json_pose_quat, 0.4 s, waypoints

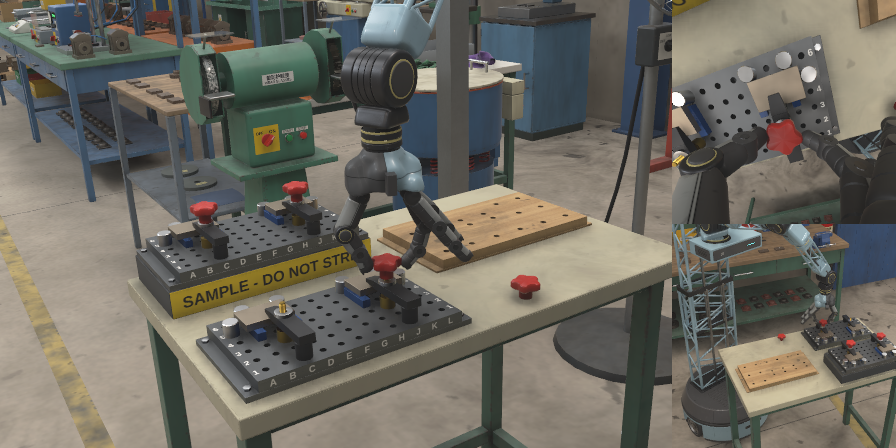R 608 298 107, 0 0 -100, -68 -73 0, 41, tips 0 -33 175, 30 119 162, 0 31 178, -30 115 165. Camera -29 1169 570, 60 -72 -35, -78 -63 -6
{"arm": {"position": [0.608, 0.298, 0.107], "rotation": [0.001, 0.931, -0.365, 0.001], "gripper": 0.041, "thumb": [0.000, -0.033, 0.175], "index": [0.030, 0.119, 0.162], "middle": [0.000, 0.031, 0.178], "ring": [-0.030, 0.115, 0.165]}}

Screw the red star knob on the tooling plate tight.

{"arm": {"position": [0.608, 0.300, 0.107], "rotation": [0.000, 0.826, -0.563, 0.000], "gripper": 0.026, "thumb": [0.000, -0.021, 0.173], "index": [0.030, 0.106, 0.170], "middle": [0.000, 0.014, 0.173], "ring": [-0.030, 0.106, 0.171]}}
